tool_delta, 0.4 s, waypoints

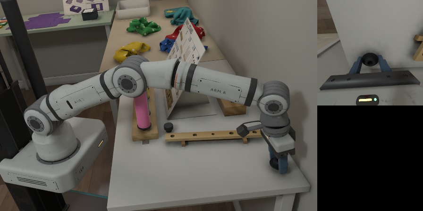R 288 604 614, 17 98 1, -10 1 99, 48. Camera 623, -5 53 85, 100 9 0

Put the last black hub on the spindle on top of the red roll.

R534530437500500500495
